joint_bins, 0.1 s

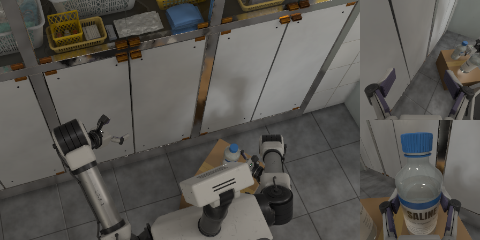R joints 59 25 69 121 -100 0, 490 -340 353, 80 59 -8, 59 -81 0, 72. L joints 124 10 107 -80 50 18, 613 142 659, 43 -75 -51, -87 -50 0, 96. Torso joints 367. Camera -277 282 2257, 46 -21 -86, -32 -95 6

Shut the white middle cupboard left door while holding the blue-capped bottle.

128 128 128 129 128 128 255 128 128 128 128 128 128 255 128
